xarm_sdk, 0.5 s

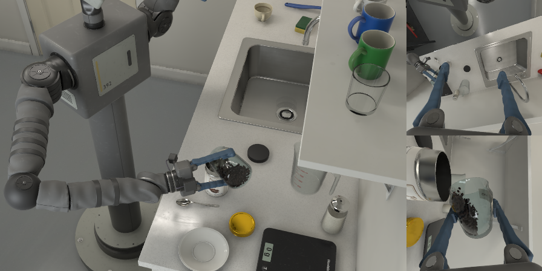R 617 -28 183, 55 83 7, -26 9 96, 84. L 324 241 538, 0 0 -100, 0 100 0, 124. Camera 1121 -766 1276, -43 52 -73, 76 65 2
right.set_servo_cartesian([617.2, -28.2, 183.2, 86.0, 15.5, 145.3])
right.set_gripper_position(576)
left.set_servo_cartesian([323.6, 241.2, 537.9, -179.9, 0.0, -180.0])
left.set_gripper_position(850)

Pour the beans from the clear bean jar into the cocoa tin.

right.set_servo_cartesian([603.0, -22.9, 190.4, 81.8, 29.4, 143.6])
right.set_gripper_position(507)
left.set_servo_cartesian([323.5, 241.2, 538.0, -179.9, 0.0, -180.0])
